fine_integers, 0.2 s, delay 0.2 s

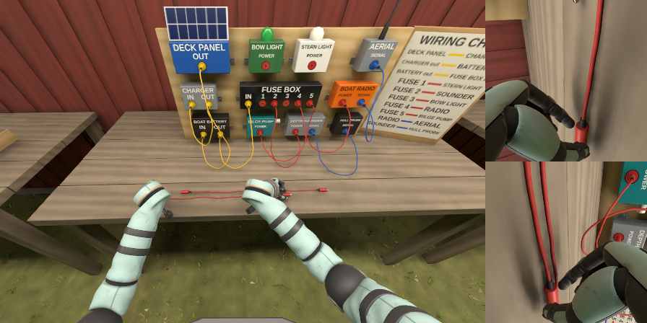R 539 -159 18, -1 -71 -71, 100 -2 0, 11, tips 13 22 105, 13 56 105, 5 36 63. L 526 360 19, 0 71 -71, -100 1 1, 12, tips 13 -22 105, 13 -56 106, 5 -36 63. Base. Head 0 36. Camera 153 1 560, 72 0 -70, 0 -100 0
53909,-15871,1837,17754,17506,-7370,1137,1293,2234,10480,1273,5645,10546,512,3617,6283,52592,35973,1870,-17515,17699,7321,1165,1267,-2209,10483,1307,-5620,10574,530,-3648,6280,0,0,0,-25,6307

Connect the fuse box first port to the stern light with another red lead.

53868,-15901,787,17745,17559,-7347,1142,1304,2200,10487,1231,5618,10569,503,3616,6292,52526,36023,842,-17491,17738,7300,1194,1279,-2174,10490,1299,-5646,10578,528,-3648,6290,10,3,0,-46,6284
